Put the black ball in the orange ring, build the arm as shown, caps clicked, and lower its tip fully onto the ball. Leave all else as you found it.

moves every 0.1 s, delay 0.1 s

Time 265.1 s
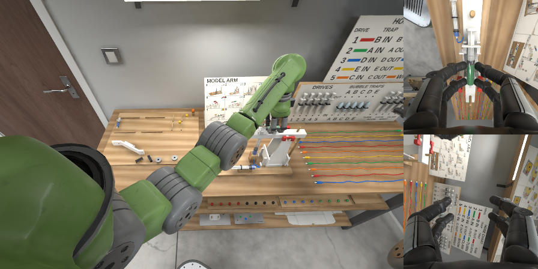C549 R636570348473534590478407529070t518457646i518543646m482543647r482456646e607602258 L572630375513599502499498600012t518513647i518486646m482486646r482514646e513588319 E529549

hold
hold
hold
Lt500496498i500505498m500505498r500495498
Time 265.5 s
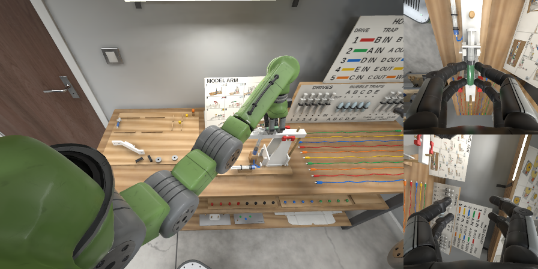C549 R636570348474534590478407529070t518457646i518543646m482543647r482456646e607602258 L572630376518598502499498600012t518513647i518486646m482486646r482514646e512591319 E529549

Lt500499500i500501500m500501500r500499500
Lt500501500i500499500m500499500r500501500
Lt500502500i500499500m500498500r500502500
Lt500502500i500498500m500498500r500502500
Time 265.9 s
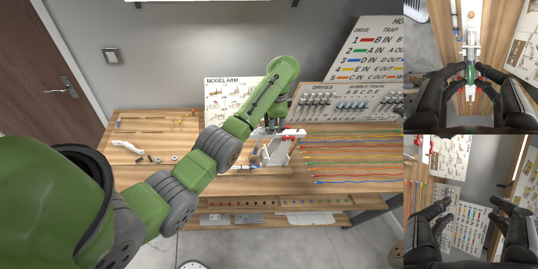C549 R636570348474534590478407529070t518457646i518543646m482543647r482456646e607602258 L572630376518598502499498600014t518514647i518485647m482485646r482515646e511591319 E529549

Lt500502500i500497500m500497500r500503500
Lt500503500i500497500m500496500r500504500
Lm500495501
Lm500498501r500504501
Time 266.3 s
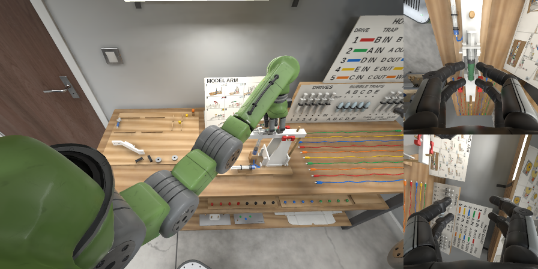C549 R636570348474534590478407529070t518457646i518543646m482543647r482456646e607602258 L572631376518598502499498600020t518518647i518482647m482482646r482517646e511591319 E529549

Lm500501500r500504501
hold
hold
hold
